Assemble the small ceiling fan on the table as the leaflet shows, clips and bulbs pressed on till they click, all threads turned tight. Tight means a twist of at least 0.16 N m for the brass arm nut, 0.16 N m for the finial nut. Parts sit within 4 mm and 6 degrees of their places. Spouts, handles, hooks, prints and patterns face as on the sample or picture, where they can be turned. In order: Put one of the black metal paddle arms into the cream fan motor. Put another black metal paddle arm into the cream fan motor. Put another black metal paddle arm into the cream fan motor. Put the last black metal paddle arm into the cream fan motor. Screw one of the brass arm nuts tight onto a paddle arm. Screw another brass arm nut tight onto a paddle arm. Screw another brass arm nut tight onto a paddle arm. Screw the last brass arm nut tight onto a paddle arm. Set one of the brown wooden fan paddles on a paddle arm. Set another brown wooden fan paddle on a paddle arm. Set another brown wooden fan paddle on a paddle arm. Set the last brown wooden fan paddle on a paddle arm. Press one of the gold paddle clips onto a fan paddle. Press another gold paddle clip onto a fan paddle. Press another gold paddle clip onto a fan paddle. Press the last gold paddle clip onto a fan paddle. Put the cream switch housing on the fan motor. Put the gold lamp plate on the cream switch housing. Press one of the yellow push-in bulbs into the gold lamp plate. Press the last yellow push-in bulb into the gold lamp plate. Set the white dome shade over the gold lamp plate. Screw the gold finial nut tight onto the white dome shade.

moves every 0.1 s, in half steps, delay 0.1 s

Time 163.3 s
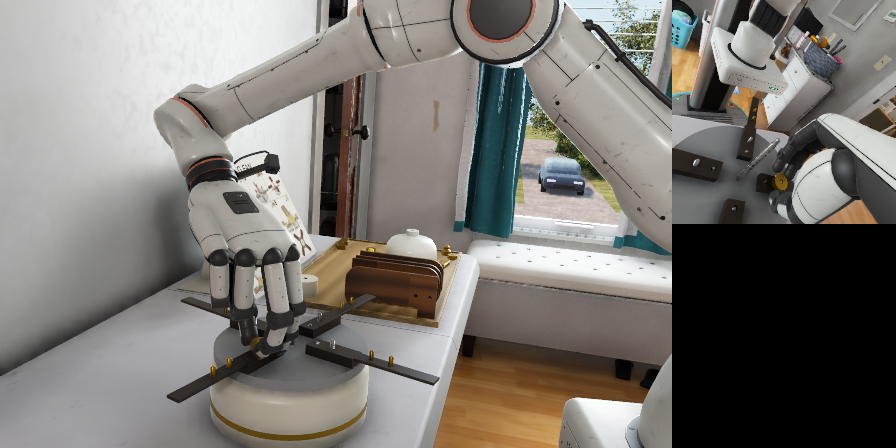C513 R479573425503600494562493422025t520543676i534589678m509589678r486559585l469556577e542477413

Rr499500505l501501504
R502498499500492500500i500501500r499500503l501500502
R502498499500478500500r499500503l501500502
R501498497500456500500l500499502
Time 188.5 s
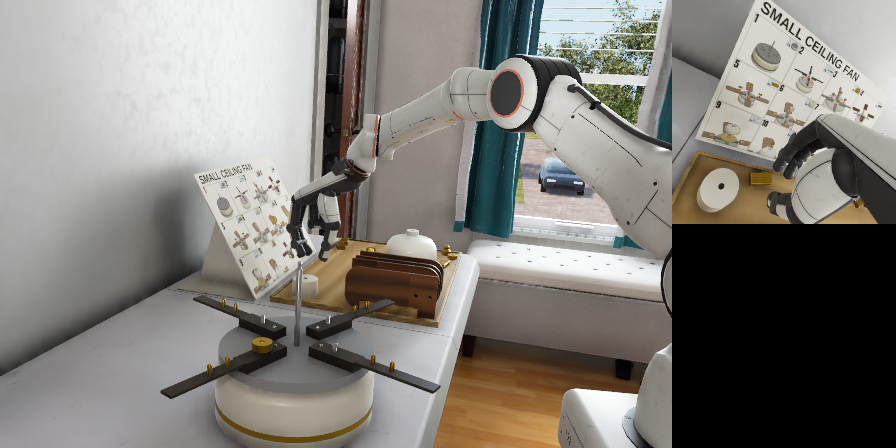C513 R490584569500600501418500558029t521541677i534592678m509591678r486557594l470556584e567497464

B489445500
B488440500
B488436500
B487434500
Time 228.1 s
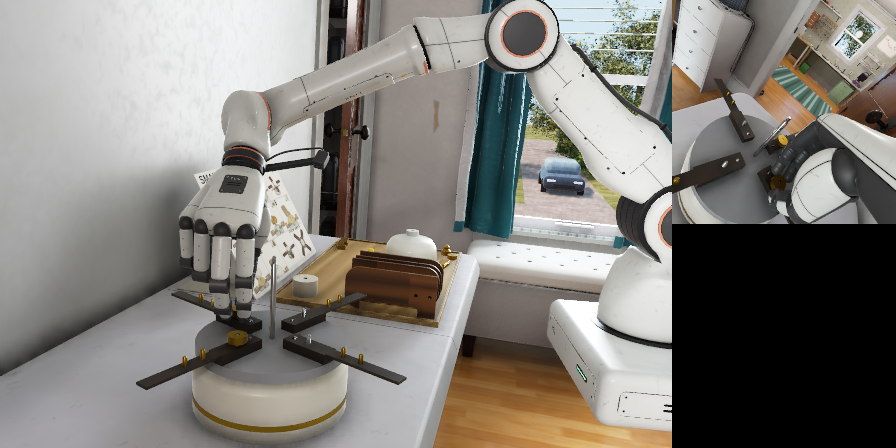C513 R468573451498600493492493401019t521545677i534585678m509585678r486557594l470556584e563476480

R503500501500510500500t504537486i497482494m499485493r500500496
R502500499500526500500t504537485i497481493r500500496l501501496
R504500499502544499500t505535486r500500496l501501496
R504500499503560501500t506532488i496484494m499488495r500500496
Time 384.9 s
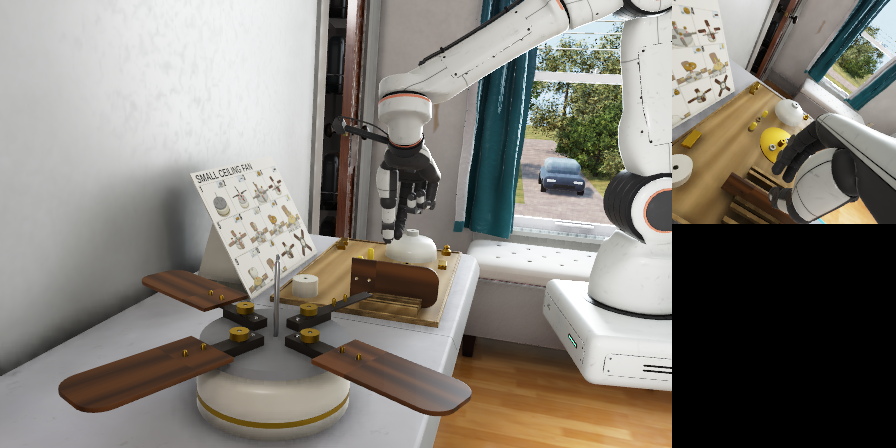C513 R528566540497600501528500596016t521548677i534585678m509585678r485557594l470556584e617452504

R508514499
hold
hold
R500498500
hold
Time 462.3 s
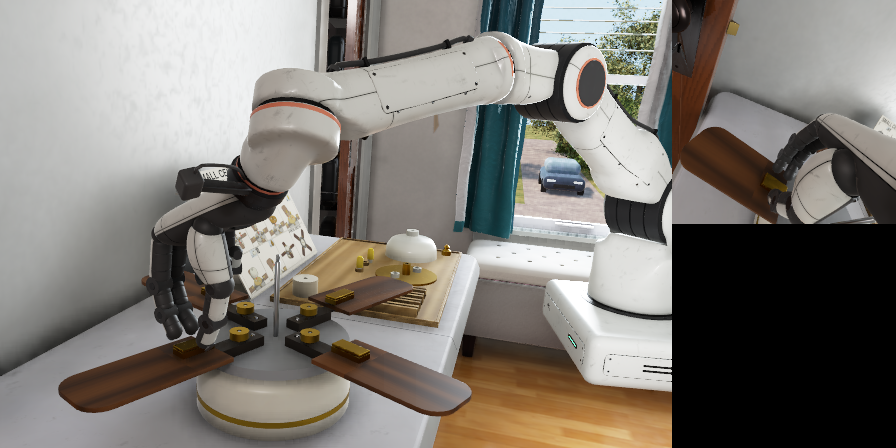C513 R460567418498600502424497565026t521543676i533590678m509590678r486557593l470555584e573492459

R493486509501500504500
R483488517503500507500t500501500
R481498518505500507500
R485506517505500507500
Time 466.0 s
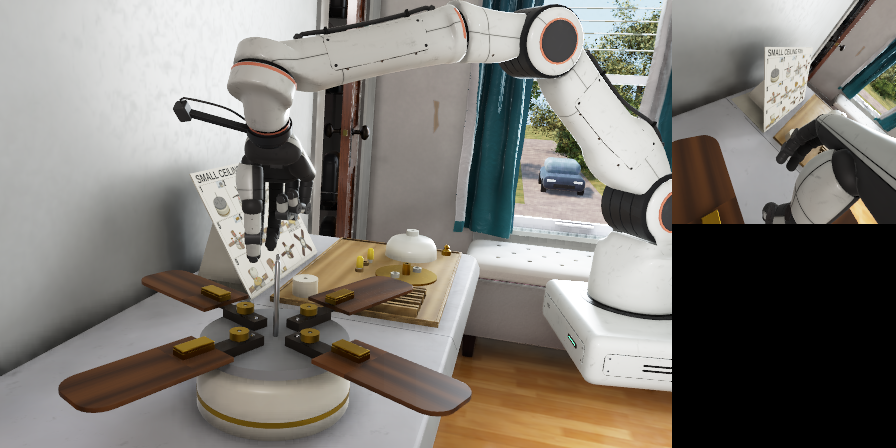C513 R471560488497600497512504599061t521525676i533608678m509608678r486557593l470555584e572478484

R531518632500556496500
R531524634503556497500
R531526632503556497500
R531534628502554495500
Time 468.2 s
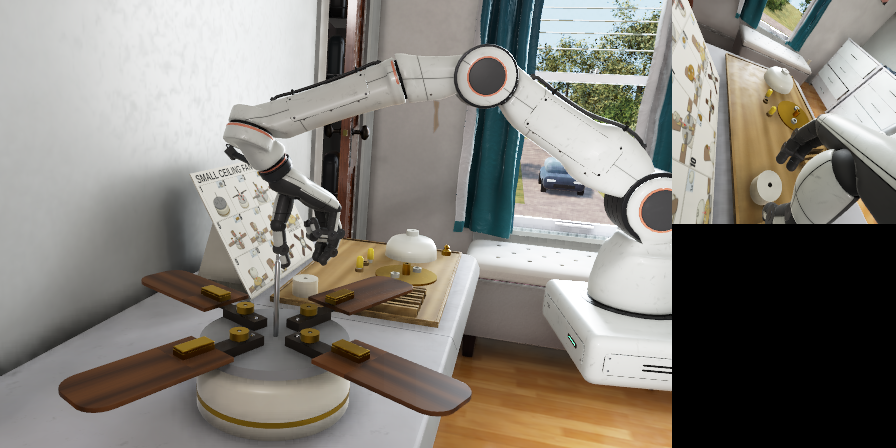C513 R485583546500600500582500557061t521525676i533608678m509608678r486557593l470555584e560490511

R505542502
R503528501
R503512501
hold
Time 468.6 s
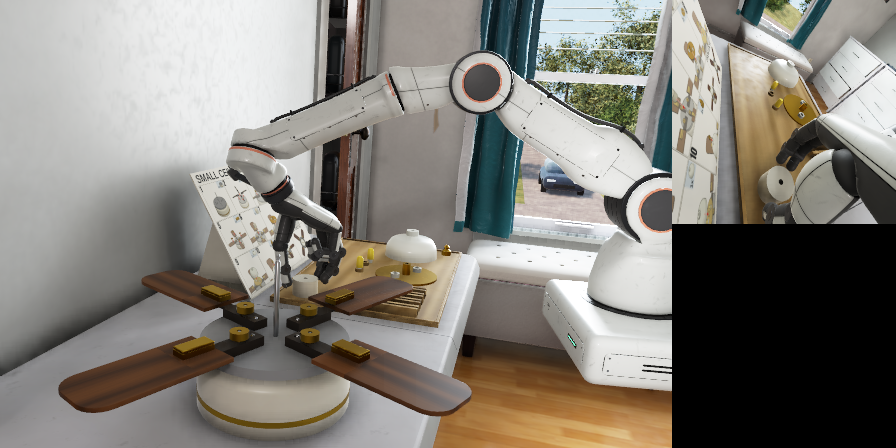C513 R486593546500600500582500557061t521525676i533608678m509608678r486557593l470555584e558493512

hold
hold
Rt500504500i500498500m500497500
Rt500506500i500492500m500491500
Ri500490500m500495500
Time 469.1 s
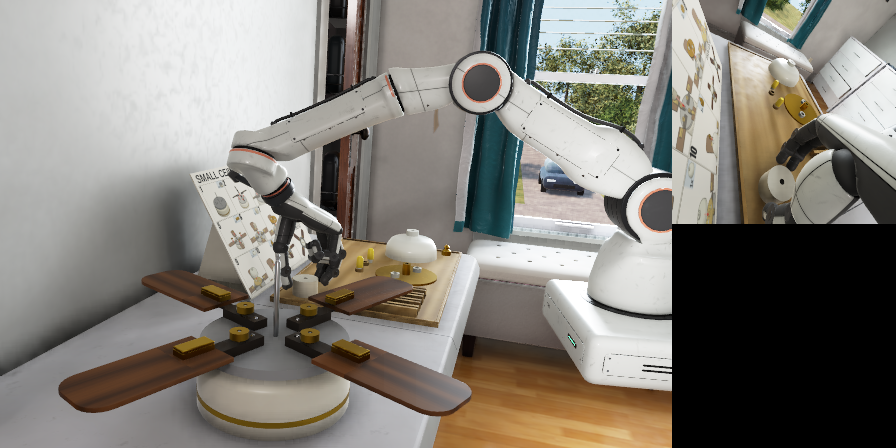C513 R486593546500600500582500557060t521526676i533608678m509608678r486557593l470555584e558493512

Rt500504500i500495500m500495500
Rt500503500i500496500m500496500
Rt500503500i501500500
Rt500502500i500498500m500499499
Rt500506499i500497500m500498499r499501497l501501498
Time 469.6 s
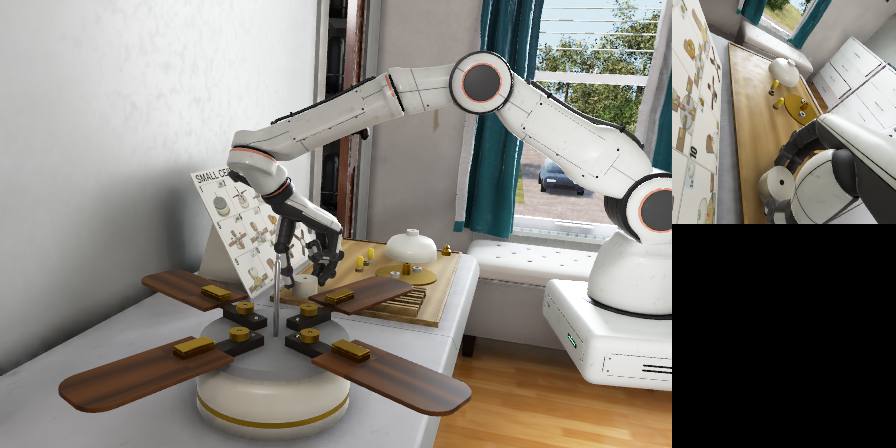C513 R486593547500600500582500557047t521531677i534599678m509600678r486557593l470555584e558493512

Rt501509498i499496499m500497498r500500496l501501496
Rr500500496
R502496499t501510499i499494499m500494499r500500496l501501496
R502488499t500509499m500494499r500500496l501501497
R502476499r500501496l501501497
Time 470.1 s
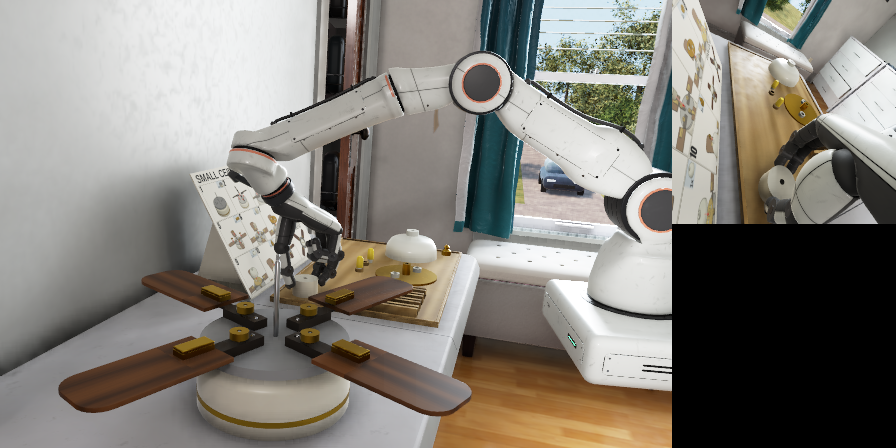C513 R486593546500600500582500557045t522533676i534598678m509600678r486557589l470557580e558493512

R501458502r500501496l500501497
R501446502
R503450501r499501496l500501497
R502464499
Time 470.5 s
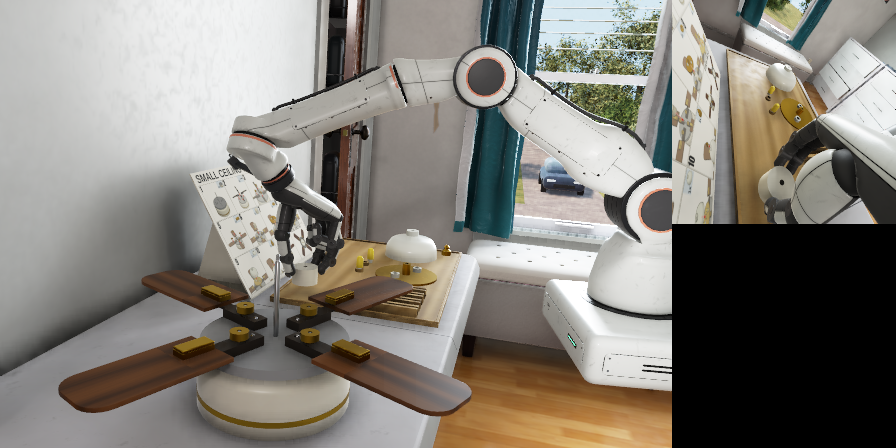C513 R486585547500600500582500557045t521532677i534597678m509599678r486558584l470558576e560490512

R502482499r499501497l500501497
hold
Rr500502498
hold
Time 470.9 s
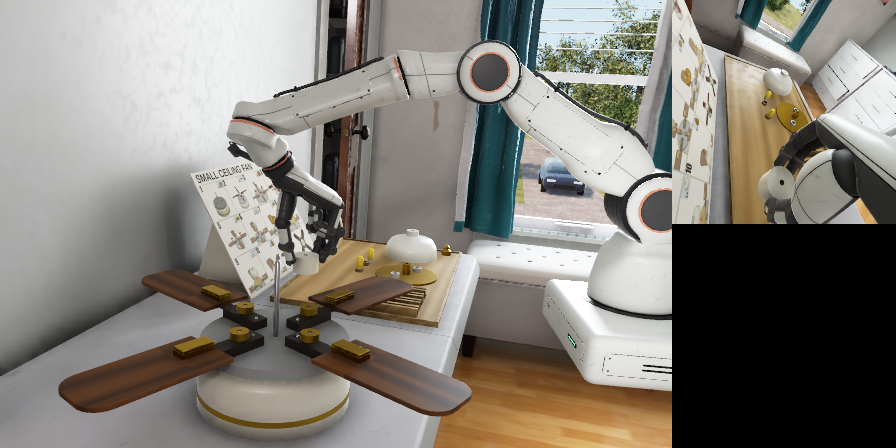C513 R486581546500600500582500557045t521532677i534597678m509599678r486559580l469559573e561489512

R502494499
R502480499
R500462496500498500500
R500432478500492500500
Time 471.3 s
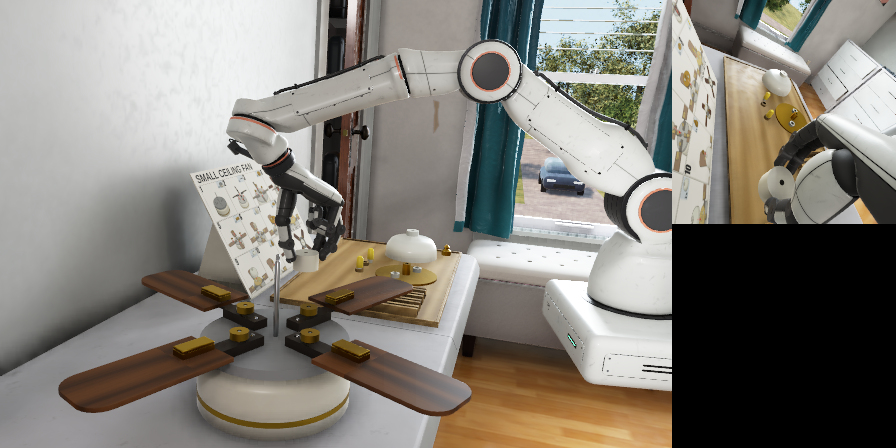C513 R486578546500600500582500557045t521532677i534597678m509599678r486560580l469559572e561488512

R501410459500488500500
R500406434500482500500
R497416417500476500500
R498426402500470500500
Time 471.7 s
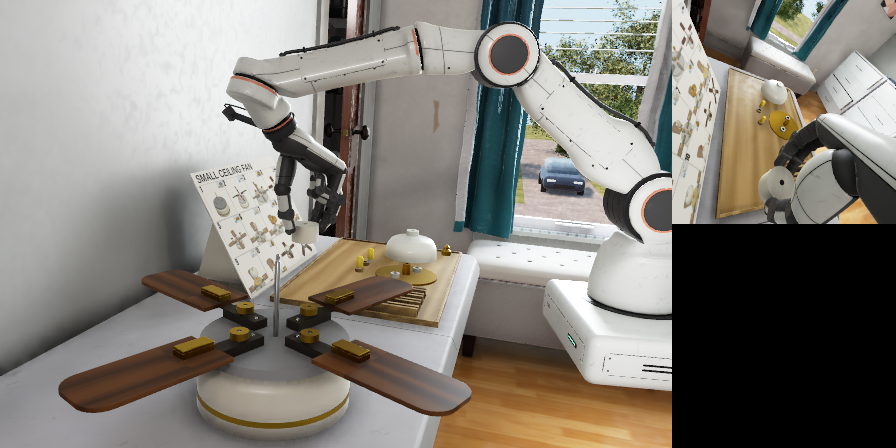C513 R485560535499600500575501566045t521532677i534597678m509599678r486560580l469559572e566482507

R499434393500468500500
R497446389499468498500
R496452386499466498500
R497460383500466500500
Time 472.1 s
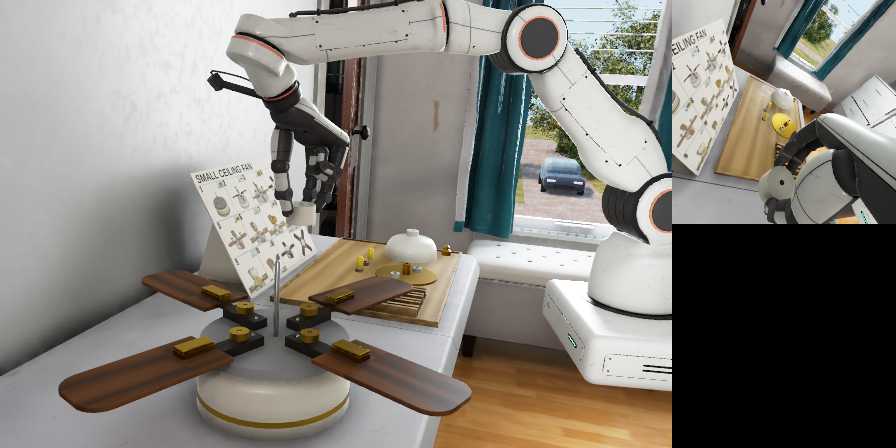C513 R484547512500600500557500582045t521532677i534597678m509599678r486560580l469559572e571476497

R498464380498466501500
R497470379498466501500
R496476381498466501500
R495480379498466501500
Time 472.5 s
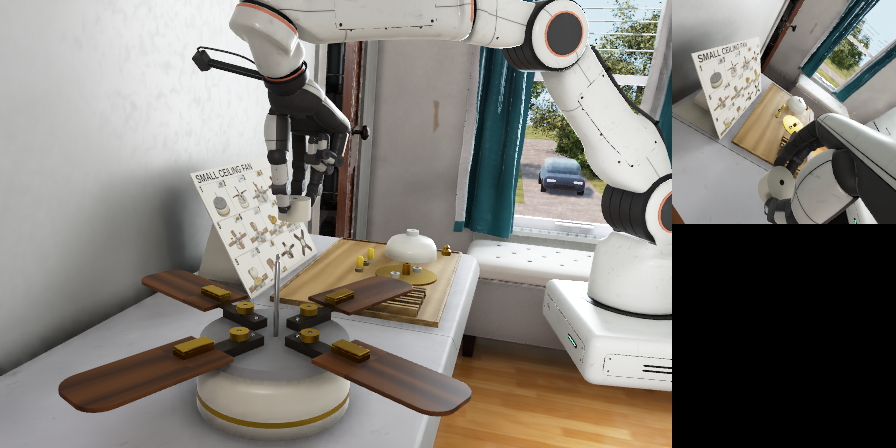C513 R483540486500600500534500594045t521532677i534597678m509599678r486560580l469559572e575475486

R496482381499466503500
R497488383501466502500
R499494382498466501500
R498502397498470501500
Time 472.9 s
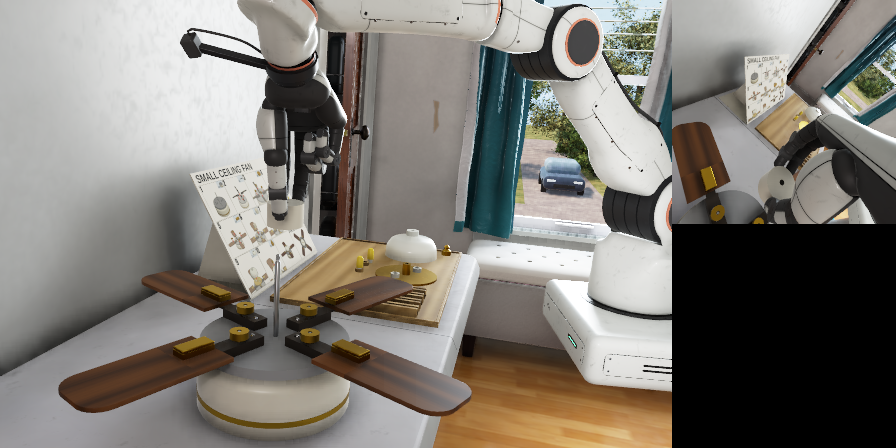C513 R482537460500600501509499600045t521532677i534597678m509599678r486560580l469559572e575479474

R496506420498476501500
R497510449498486501500
R499514475499492503500
R499508492
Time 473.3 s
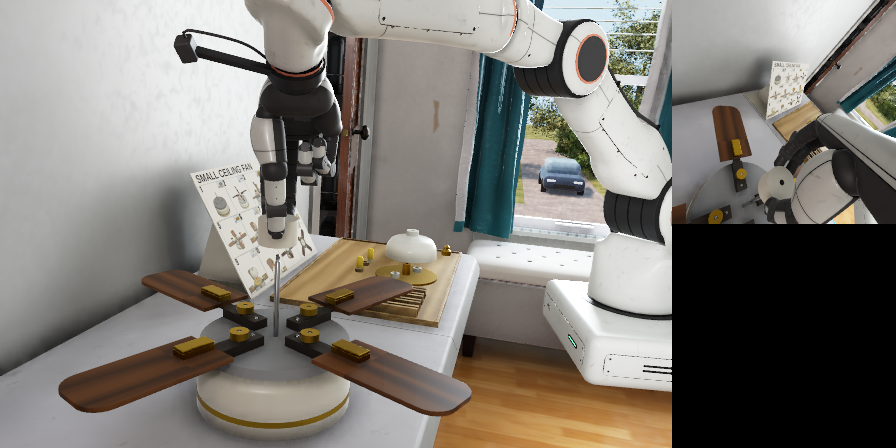C513 R481539444500600502494498600045t521532677i534597678m509599678r486560580l469559572e575484466

R502500499496500501500
hold
hold
hold
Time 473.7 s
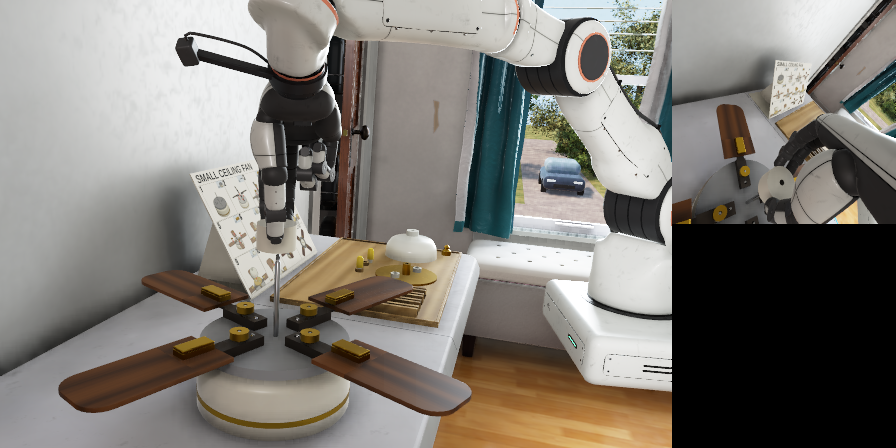C513 R481540443499600501493499600045t521532677i534597678m509599678r486560580l469559572e575484466

hold
R502498506
hold
R501496504
hold
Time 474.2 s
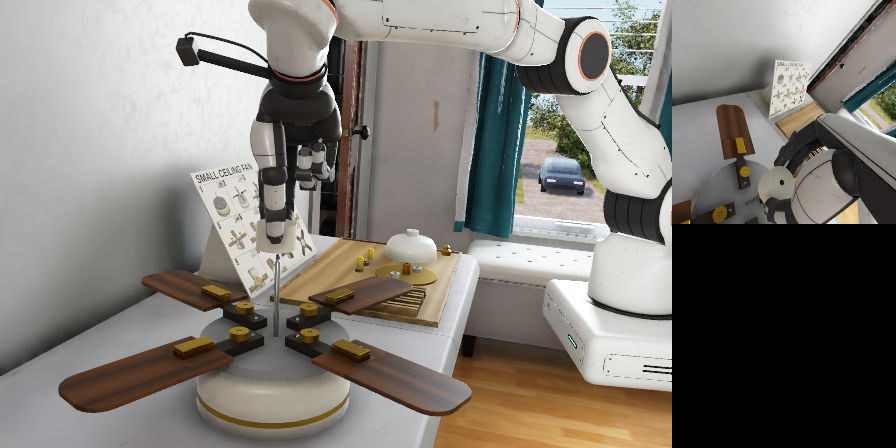C513 R481540443499600500493500600045t521532677i534597678m509599678r486560580l469559572e576483466

hold
hold
R505508502
R508518503
R507518502
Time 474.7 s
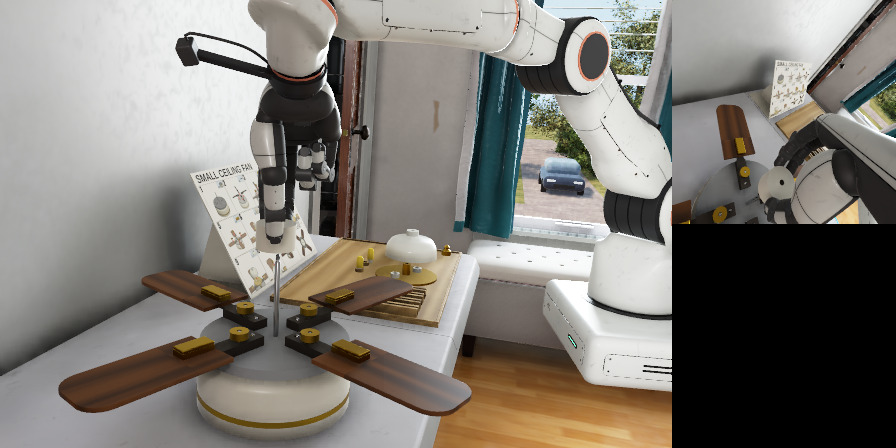C513 R481541443499600500493500600045t521532677i534597678m509599678r486560580l469559572e576483466

R505512502
R503508503
hold
hold
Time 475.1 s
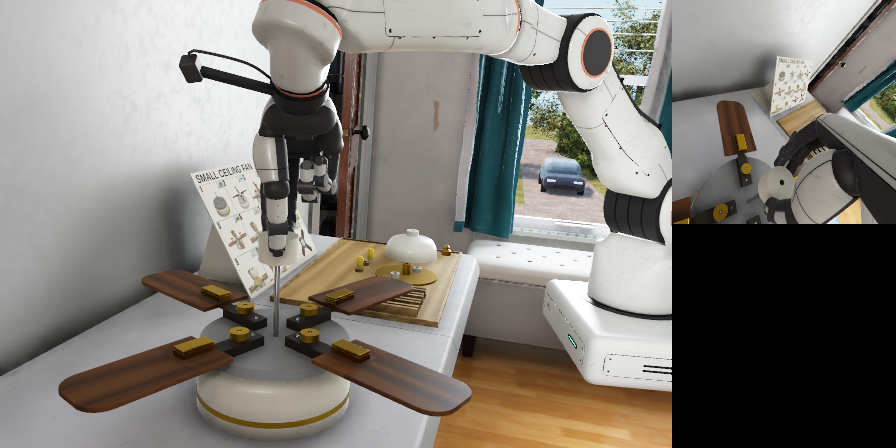C513 R481544443499600500493499600045t521532677i534597678m509599678r486560580l469559572e576482466

hold
R503514501
R503534501
R501554502
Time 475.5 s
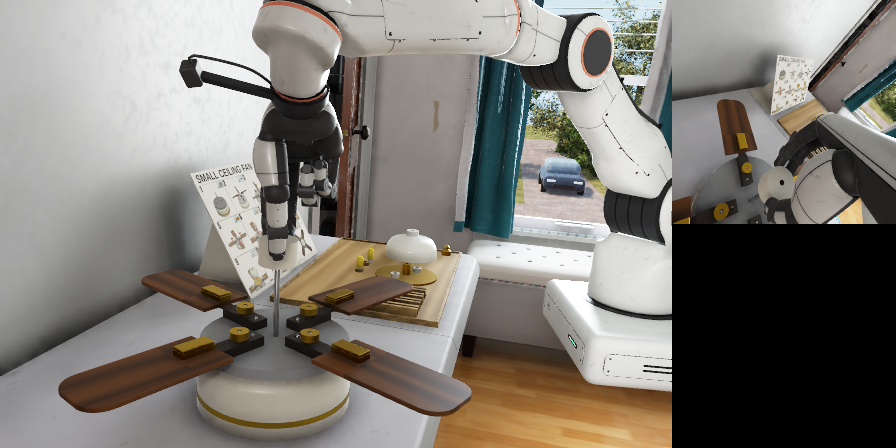C513 R481547443499600500493500600045t521532677i534597678m509599678r486560580l469559572e576482466

R501560504
R503564503
R503564503
R501558504
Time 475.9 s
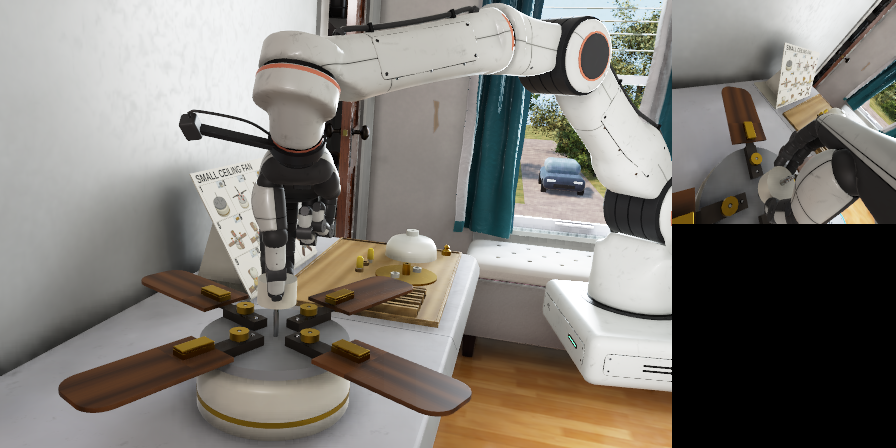C513 R481561443500600500493499600045t521532677i534597678m509599678r486560580l469559572e576483466

R501550504
R503534503
R503520503
R503506503
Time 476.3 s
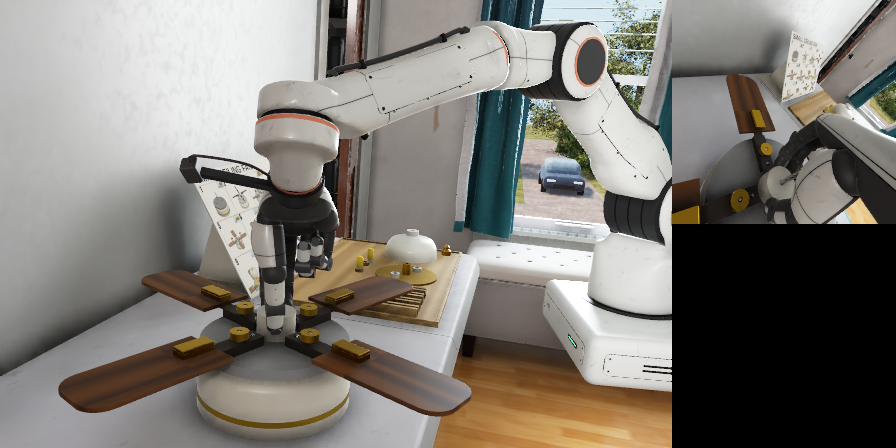C513 R481571443499600500493500600045t521532677i534597678m509599678r486560580l469559572e574485465

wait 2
Rt500505499i500498500m500498500
Rt501500500i500500501m500499500
Rt500499500i500501500m500501500
Rt500499500i500502500m500502500
Rt500498500i500503499m500503500
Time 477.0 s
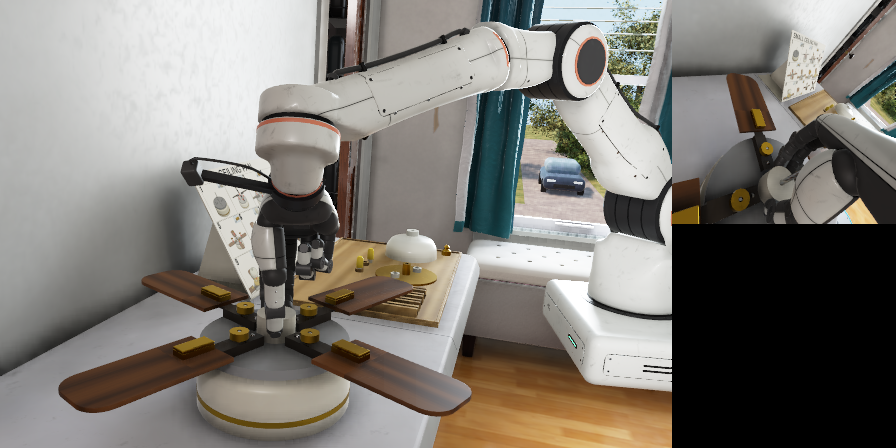C513 R481572443499600500493500600047t522530677i534598679m509599678r486560580l469559572e574485465

Rt500498500i500503500m500503500
Rt500493500i500509500m500507500r500500504l501498503
Rt500495500i500508500r500498505l501496505
Rt500497500r500496506l501497508
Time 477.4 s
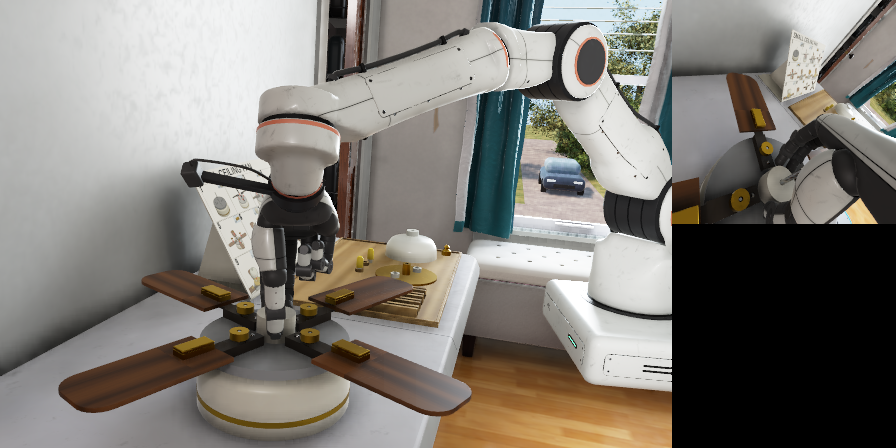C513 R481572444499600500493500600058t521526677i534604678m509605678r486560582l469558574e574485465

Rr500498507l500499504
Rt500501500l500500503
R501498502r500501505l500500502
Rr500500503l501499504
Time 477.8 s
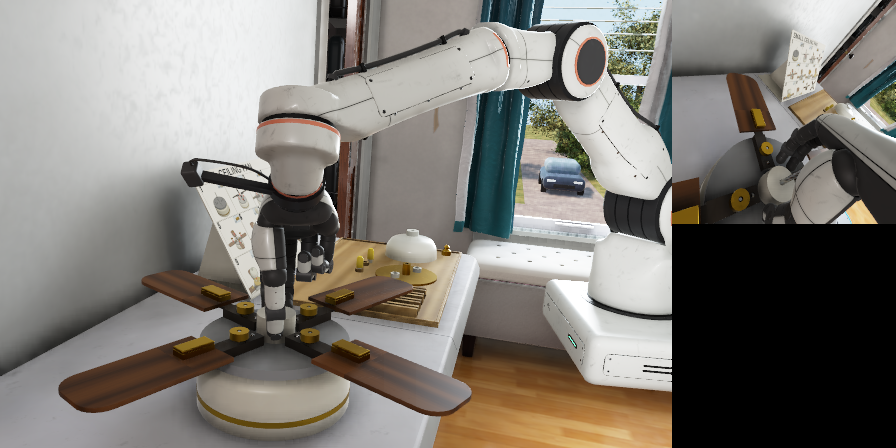C513 R481572443499600500493500600062t521524677i534608678m509608678r486557589l469556580e574485465

Rr500500503l501500502
R503496501r500500503l501500503
hold
hold
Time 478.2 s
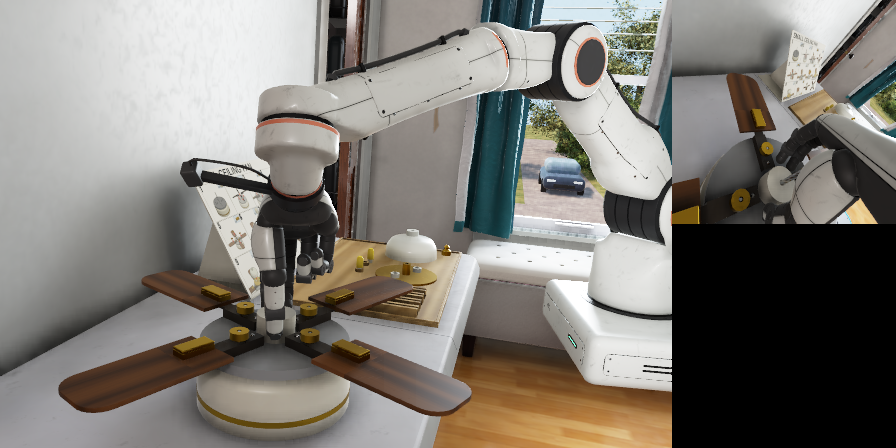C513 R481572443499600500493500600062t521525677i534608678m509608678r486557593l470555584e574485465

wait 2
R503496501
R503488501
R501472502
R501458502
R501450504
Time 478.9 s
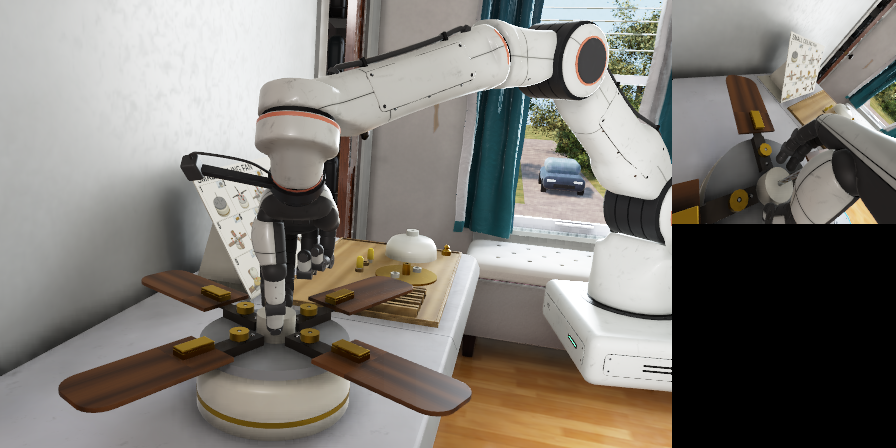C513 R481569443499600500493500600062t521525677i534608678m509608678r486557594l470555585e575485465

R501436502
R503416501
R502406499
R503412501
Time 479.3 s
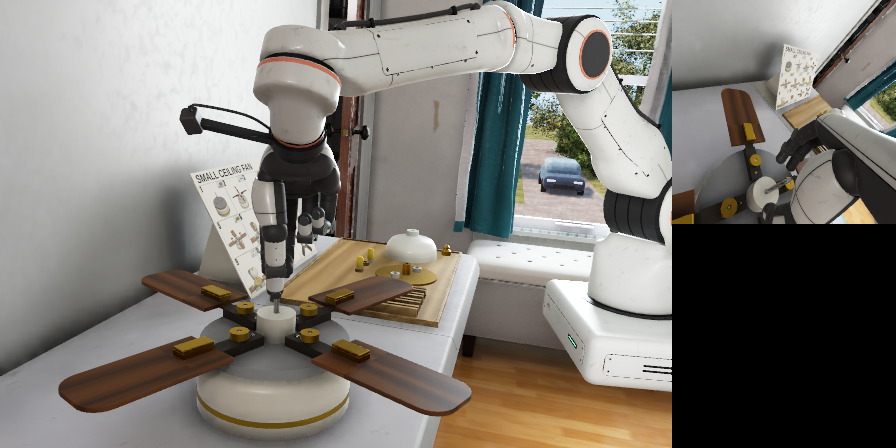C513 R481555443499600500493500600062t521525677i534608678m509608678r486557594l470555585e576482466

R504432509500502500500
R508454520500508500500
R518472547498520501500
R533484579494534500500
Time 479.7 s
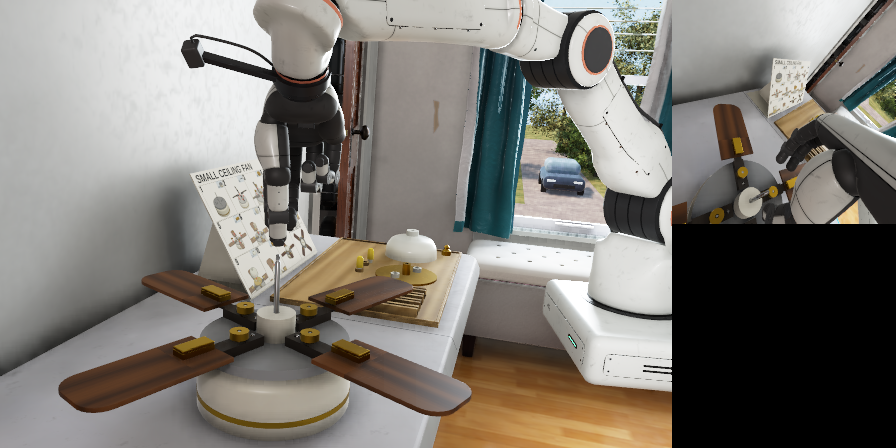C513 R482540445499600500496500600062t521525677i534608678m509608678r486557594l470555585e577481467

R544490607492546501500
R550494622492554501500
R554500625494558500500
R553504623496558500500
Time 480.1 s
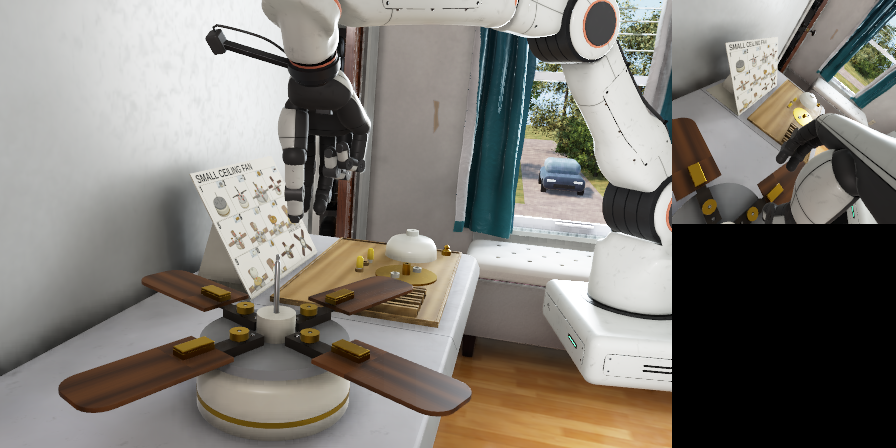C513 R490538466496600495527506596062t521525677i534608678m509608678r486557594l470555585e582471479

R553508623497558499500
R553510623497558497500
R553512623497560497500
R553514623497560499500
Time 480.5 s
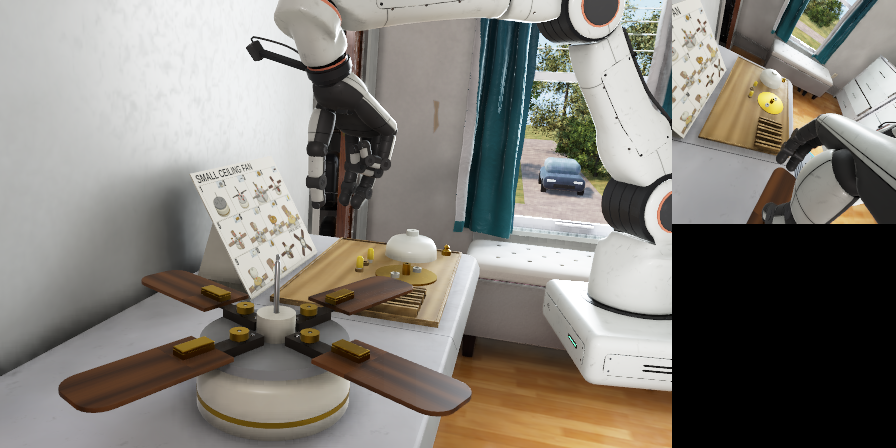C513 R501539492492599493565511575062t521525677i534608678m509608678r486557594l470555585e589463492

R552516621499560498500
R553518623499562496500
R551522624499562496500
R550524620500560496500
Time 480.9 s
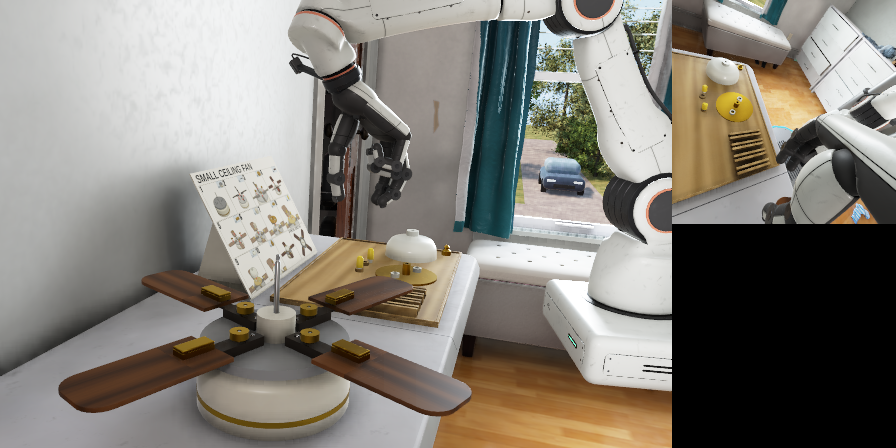C513 R512543518489599494592513538062t521525677i534608678m509608678r486557594l470555585e593460504

R550526620500560494500
R548530616500560494500
R549534618500560494500
R547538613500558494500
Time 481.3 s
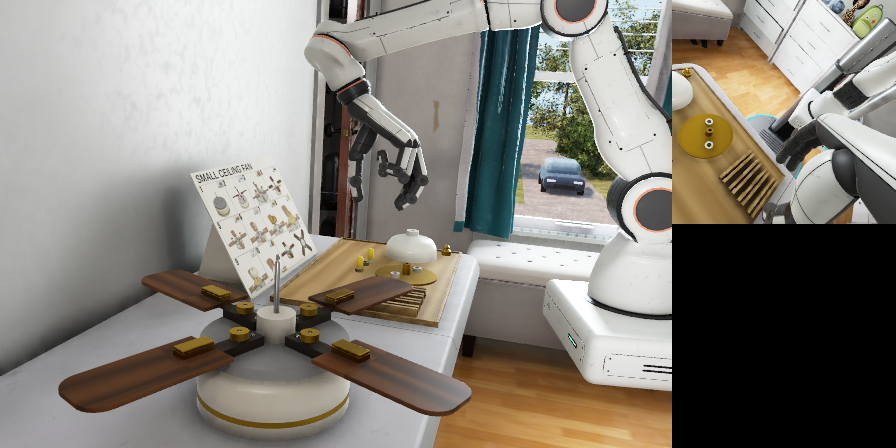C513 R523549544490599498599510493062t521525677i534608678m509608678r486557594l470555585e593461515

R546544611500558494500
R545550609502556493500
R542558606502554493500
R537570595500548494500
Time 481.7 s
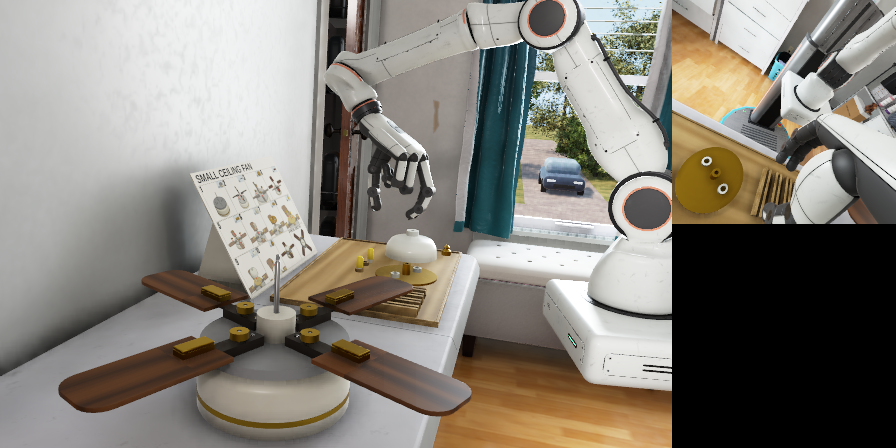C513 R533559569495600500587505450062t521525677i534608678m509608678r486557594l470555585e590466529

R532578580500540494500
R522576556501528497500
R514564531502516499500
R507546512
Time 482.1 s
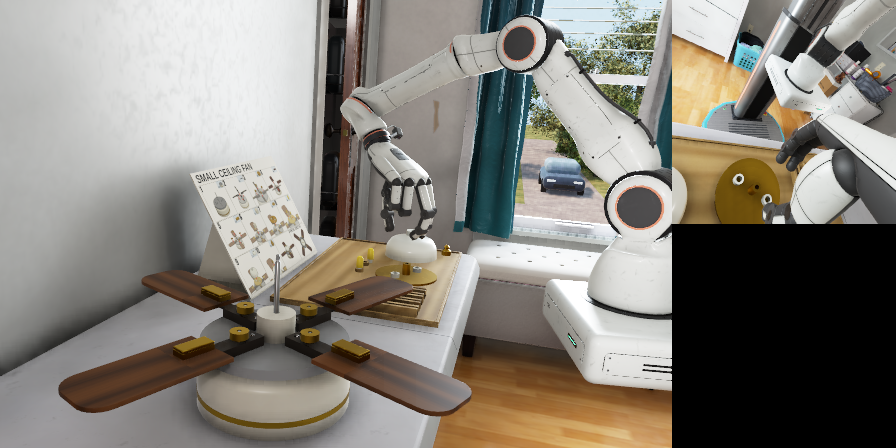C513 R540575586500600499567499426062t521525677i534608678m509608678r486557594l470555585e587475544

R501524502503500501500
hold
R501498497
hold
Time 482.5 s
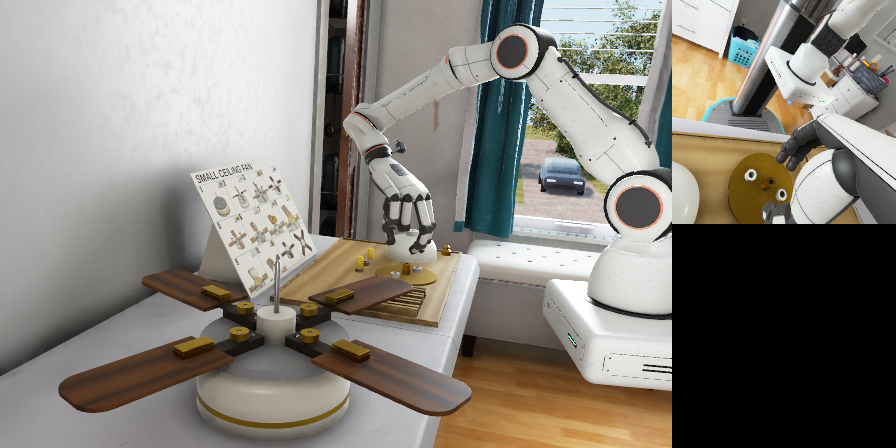C513 R541582588501600500565500424062t521525677i534608678m509608678r486557594l470555585e586478547

hold
hold
hold
R500498496
hold
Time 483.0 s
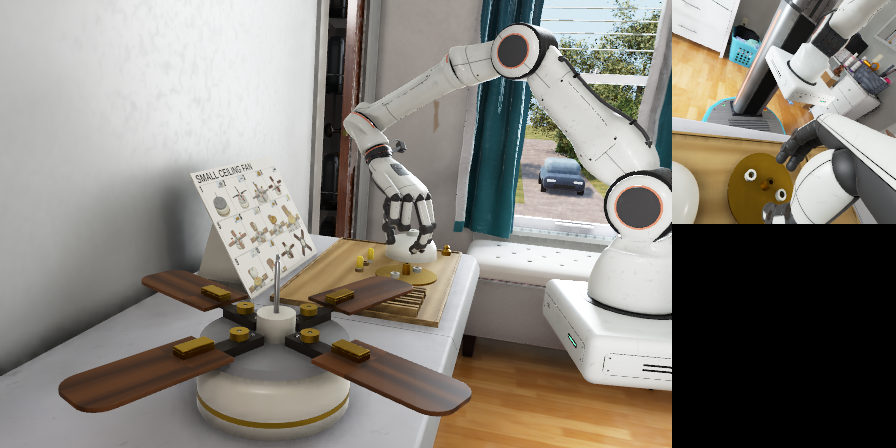C513 R541582588500600500565500424062t521525677i534608678m509608678r486557594l470555585e586477546

hold
hold
R502494499t500506500i500495500m500494500
R502490499498500501500t500511500i500489500m500489500
R502498499t500512500i500488500m500488500
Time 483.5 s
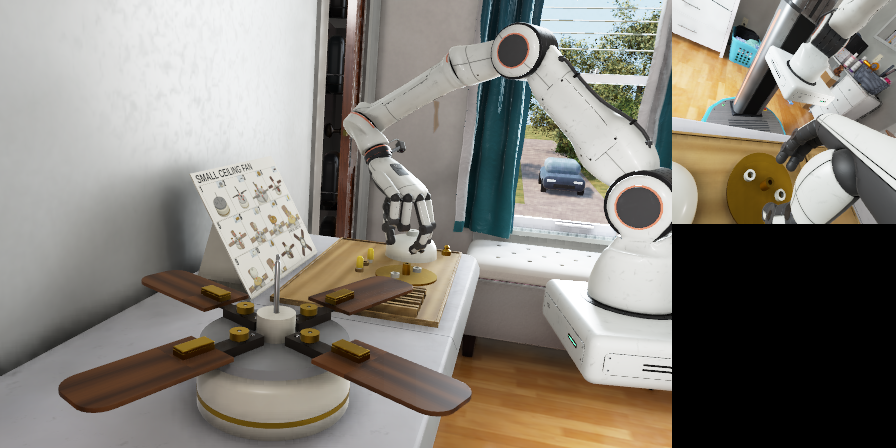C513 R541582588500600500565500424060t521526677i534607678m509607678r486557594l470555585e586477546

R502510499t500511500i500487500m500488500
R501510497t500505500i500494500m500494500
Rt500504500i500495500m500495500
Rt500500499i500499500m500499500
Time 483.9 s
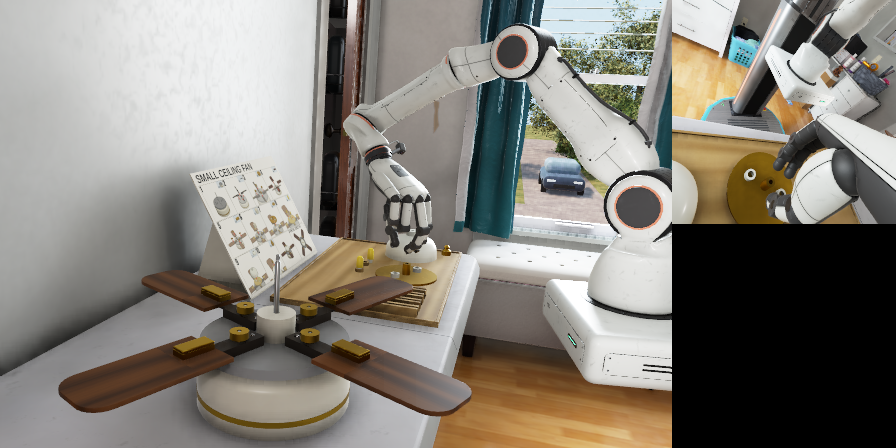C513 R541583588500600499565500424032t522539677i534592678m509592678r486557594l470555585e586478547

Rt500507498i499495499m500495498r500500498l500500499
R504502499t500502500i500499500m500500499r499500500l501500500
R510514492t500506499i500496499m500497499r500500499l500500499
R514530486t501512497i499494498m500495498r500500496l500501497
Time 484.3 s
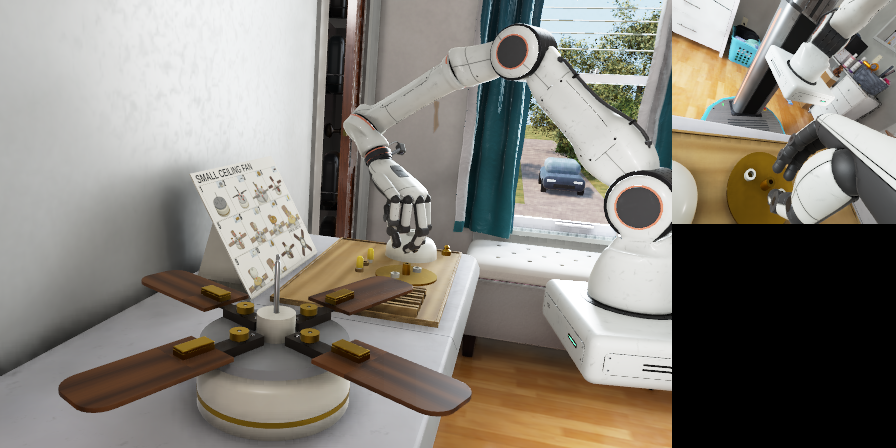C513 R541584587500600500565500424024t522543676i533589678m509589677r486557593l470555584e586478546

R510542487t500499501i500501500m500501501r500500501l500500501
R508548493r500500501
R505540496t499492502l500500502
R503526497
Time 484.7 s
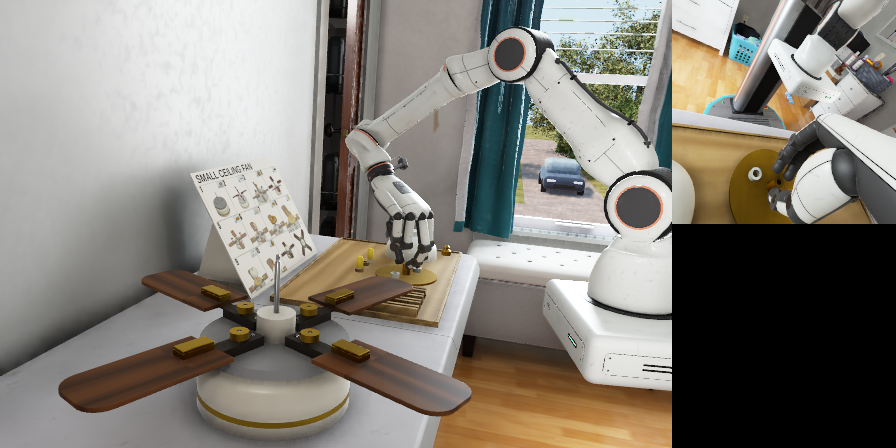C513 R543593585500600499565499424024t522544677i533589678m509589678r486557594l470555585e585479547

hold
R502500499l501500500
R502498499
hold
Rt500502500i500498500m500497500
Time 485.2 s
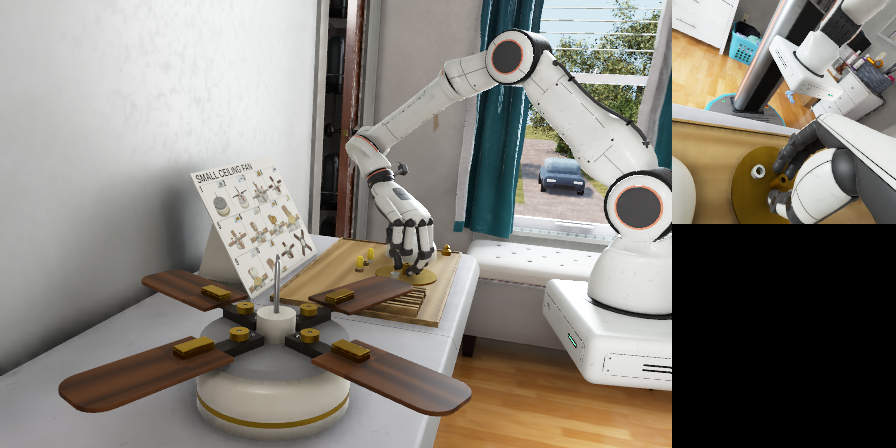C513 R543596585500600500565500424026t521543676i534590678m509590678r486557594l470556584e584480548

Rt500504500i500496500m500495500
Rt500504500i500496500m500495500
Rt500504500i500496500m500495500
Rt500504500i500496500m500495500
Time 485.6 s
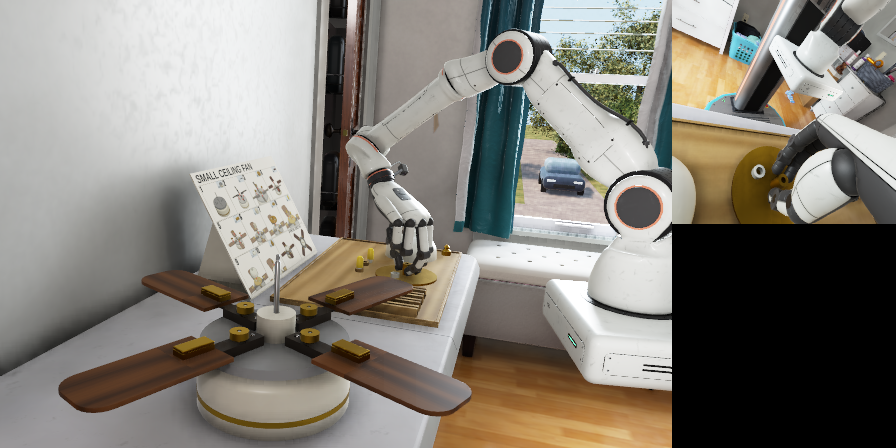C513 R543596585500600499565500424018t522547676i534586678m509585678r486557594l470556584e584480548

Ri500495500
Rt500499500i500499500m500499500
Rt500503499i500500499m500499499r500500499l500500499
Rt500507498i499498499m500497498r500500496l500500496
Rt501510497i499496499m500496498l501500496
